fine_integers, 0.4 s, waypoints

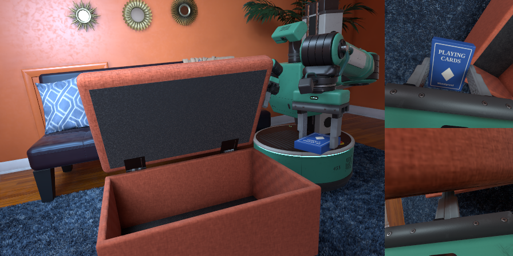R 415 269 572, 51 46 -73, -1 -84 -54, 0. L 586 767 578, 0 0 -100, 34 -94 0, 65. Camera 1021 1230 788, -25 -93 -26, -96 28 -9
41546,26867,57210,-24923,2171,-6822,0,58603,76707,57841,30928,5355,5,6509

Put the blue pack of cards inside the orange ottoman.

42383,19639,60016,-26300,1673,-7726,0,58602,76631,57838,30930,5357,22,5525
